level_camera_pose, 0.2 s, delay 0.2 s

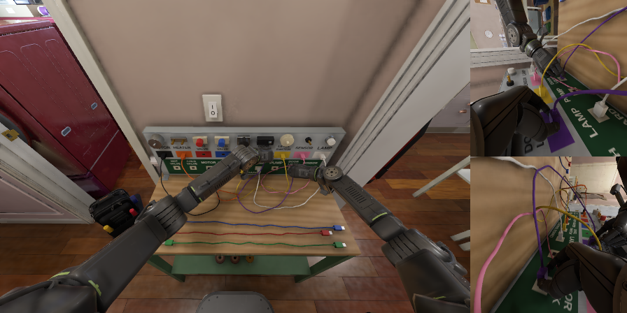R 283 598 500, 1 62 78, -100 0 1, 4, tips 15 28 103, 14 52 105, 6 37 53, -9 36 47, -18 35 43. L 125 500 503, 1 63 78, -100 0 1, 4, tips 15 -28 104, 14 -53 105, 5 -38 53, -8 -36 47, -19 -35 43. Base. Head 0 45. Camera 1463, 0 71 71, 100 0 0
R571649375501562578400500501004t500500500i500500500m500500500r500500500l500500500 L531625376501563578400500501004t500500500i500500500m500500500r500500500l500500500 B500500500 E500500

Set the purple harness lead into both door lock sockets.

R571650375501562578400500501005t498496501i499502499m500499507r500498507l501498505 L531626376501563578400500501006t500501500i500498500r500501500l501501499 E501501
